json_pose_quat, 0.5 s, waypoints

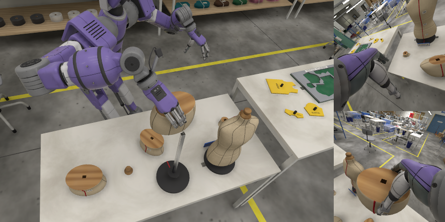R 501 -325 1217, 15 33 -93, 89 -46 -2, 96, tips 15 -22 118, 21 103 125, 4 102 126, -13 99 122. L 405 225 1061, 0 0 -100, -100 0 0, 96, tips 15 12 123, 21 -106 124, 4 -106 125, -13 -107 122. Base. Camera 647 -770 1788, -22 59 -78, 90 43 7
{"right": {"position": [0.501, -0.325, 1.217], "rotation": [0.104, -0.841, -0.508, -0.154], "gripper": 0.096, "thumb": [0.015, -0.022, 0.118], "index": [0.021, 0.103, 0.125], "middle": [0.004, 0.102, 0.126], "ring": [-0.013, 0.099, 0.122]}, "left": {"position": [0.405, 0.225, 1.061], "rotation": [0.002, -0.707, 0.707, 0.000], "gripper": 0.096, "thumb": [0.015, 0.012, 0.123], "index": [0.021, -0.106, 0.124], "middle": [0.004, -0.106, 0.125], "ring": [-0.013, -0.107, 0.122]}, "base": [0.000, 0.000, 0.000]}

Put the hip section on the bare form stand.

{"right": {"position": [0.545, -0.343, 1.232], "rotation": [0.077, -0.899, -0.394, -0.175], "gripper": 0.095, "thumb": [0.013, -0.003, 0.124], "index": [0.020, 0.079, 0.129], "middle": [0.004, 0.087, 0.126], "ring": [-0.011, 0.095, 0.123]}}
